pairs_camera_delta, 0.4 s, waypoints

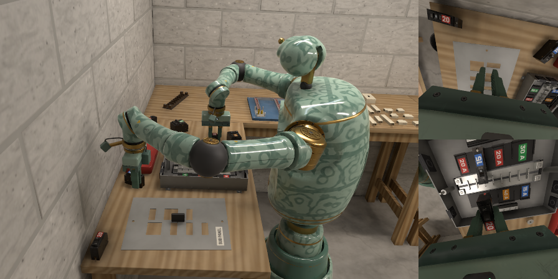R 22 1 1442, -5 88 48, -100 -2 -6, 23. L -228 134 1106, -5 88 46, 7 -46 88, 15. Base. Camera 1661, 4 -88 -47

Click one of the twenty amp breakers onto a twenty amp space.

R: position x=-5 y=+50 z=+21 rotation rx=-0.4 ry=+2.5 rz=+1.5 grip=-23 | L: position x=+0 y=+0 z=+0 rotation rx=+0.0 ry=+0.6 rz=+0.4 | base forward=+0 left=+0 turn_left=+0.0
